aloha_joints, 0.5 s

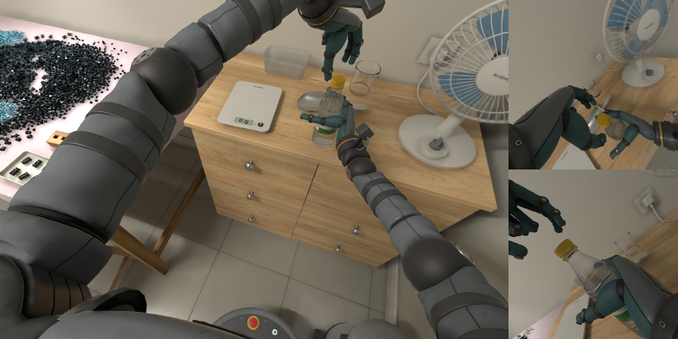R joints 52 4 -63 31 -138 -23 -91, 671 42 116, 40 91 -9, 91 -39 14, 96, tips 15 -8 124, 21 106 124, 3 102 126, -13 103 122, -27 97 106. L joints 88 12 -66 48 72 -62 10, 648 19 249, 4 -14 -99, -90 42 -10, 60, tips 15 -9 124, 24 -84 125, 6 -84 125, -10 -40 65, -21 -39 59. Torso joints 732. Camera 125 24 561, 53 20 -83, 34 -94 0
[1.536, 0.210, -1.160, 0.837, 1.257, -1.086, 0.177, 0.63, 0.015, -0.009, 0.124, 0.024, -0.084, 0.125, 0.006, -0.084, 0.125, -0.010, -0.040, 0.065, -0.021, -0.039, 0.059, 0.901, 0.062, -1.105, 0.543, -2.417, -0.400, -1.592, 1.00, 0.015, -0.008, 0.124, 0.021, 0.106, 0.124, 0.003, 0.102, 0.126, -0.013, 0.103, 0.122, -0.027, 0.097, 0.106, 0.732]

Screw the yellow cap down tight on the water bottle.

[1.511, 0.473, -1.204, 1.357, 1.147, -1.040, 0.470, 0.63, 0.015, -0.009, 0.124, 0.024, -0.084, 0.125, 0.006, -0.085, 0.125, -0.010, -0.040, 0.066, -0.021, -0.039, 0.059, 0.903, 0.059, -1.105, 0.538, -2.417, -0.401, -1.591, 1.00, 0.015, -0.011, 0.123, 0.021, 0.107, 0.123, 0.004, 0.105, 0.125, -0.013, 0.105, 0.122, -0.028, 0.103, 0.103, 0.732]
